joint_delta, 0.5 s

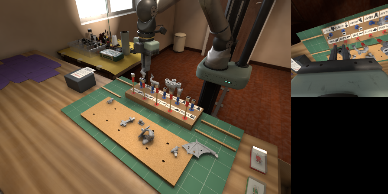R joints 33 35 21 73 -12 72 3, 606 -207 180, 2 0 -100, 26 97 0, 14. Torso joints 449. Base. Camera 1122 138 491, -66 -44 -61, -56 83 0

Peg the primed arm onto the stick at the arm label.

R479529490442490570511498 B500500500
